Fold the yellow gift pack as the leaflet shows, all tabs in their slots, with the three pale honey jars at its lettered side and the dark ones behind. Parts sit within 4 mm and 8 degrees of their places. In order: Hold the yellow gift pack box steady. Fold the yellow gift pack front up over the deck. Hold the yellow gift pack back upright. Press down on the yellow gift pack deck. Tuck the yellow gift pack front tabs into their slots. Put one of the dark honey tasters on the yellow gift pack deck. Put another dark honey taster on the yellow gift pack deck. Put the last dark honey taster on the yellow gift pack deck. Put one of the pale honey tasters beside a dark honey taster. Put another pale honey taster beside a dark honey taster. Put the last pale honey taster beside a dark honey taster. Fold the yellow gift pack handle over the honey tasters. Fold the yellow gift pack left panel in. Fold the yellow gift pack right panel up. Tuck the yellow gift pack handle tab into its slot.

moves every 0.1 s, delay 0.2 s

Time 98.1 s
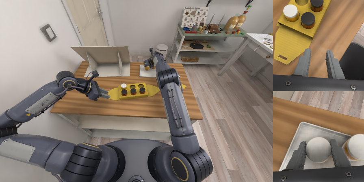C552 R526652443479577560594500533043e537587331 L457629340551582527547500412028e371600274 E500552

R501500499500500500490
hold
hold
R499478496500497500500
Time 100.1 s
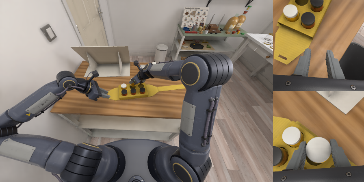C552 R491642381450577540562500578042e545549301 L457629340551582527547500412028e371600274 E500552

R502499500
R501500499
R501508499
R502518499
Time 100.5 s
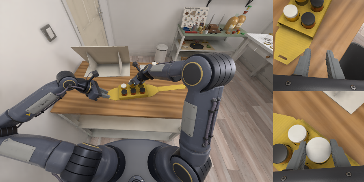C552 R491642380449577539561500579042e546549301 L457629340551582527547500412028e371600274 E500552

R502522499
R501518499
R501512499
R501507499500500501513
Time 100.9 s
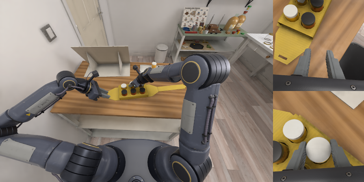C552 R491649380450577539561500579042e547551305 L457629340551582527547500412028e371600274 E500552

R501502499
R501500499500500500500
hold
hold
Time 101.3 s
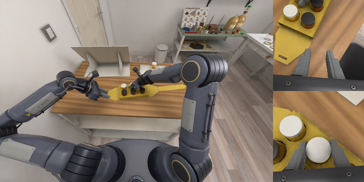C552 R491652380449576539561500579042e549553307 L457629340551582527547500412028e371600274 E500552

hold
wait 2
R507478495500502500500
R514459494500504500500
R523460508501508501500
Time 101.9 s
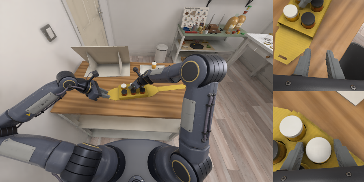C552 R491652380449577539561500579055e548553307 L457629340551582527547500412028e371600274 E500552

R531477528500511500500
R534492542500512500500
R534498546500512500500
R534502546501511501500
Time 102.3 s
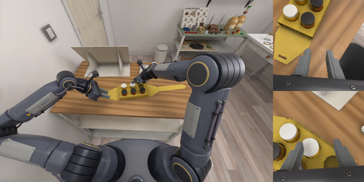C552 R499639385453576545569500572055e548547299 L457629340551582527547500412028e371600275 E500552

R535501547501511500500
R535501547501511500500
R534501547501511500500
R535502546501512501500
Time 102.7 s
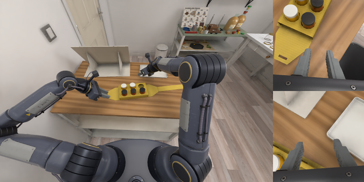C552 R513639404461576552580500560055e546553307 L457629340551582527547500412028e371600274 E500552

R535501546501512501500
R534501546501511500500
R535501547501511500500
R535501547501511500500
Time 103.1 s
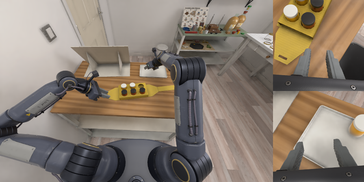C552 R528640423469576558589500547055e544563318 L457629340551582527547500412028e371600274 E500552

R533501543501511500500
R520501527501507500500
hold
R501497500
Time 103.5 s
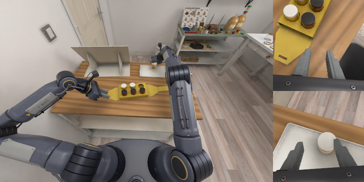C552 R542641443479576562595500532055e545581330 L457629340551582527547500412028e371600274 E500552

hold
R500501500
R499512502
R499524505
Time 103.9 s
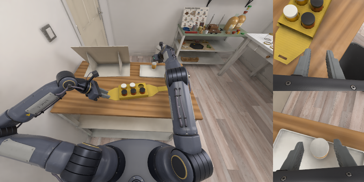C552 R543641446480575563595500530055e546585332 L457629340551582527547500412028e371600274 E500552

R499527506
R499521505501500500460
R499510501501500500460
R500505499500500500460
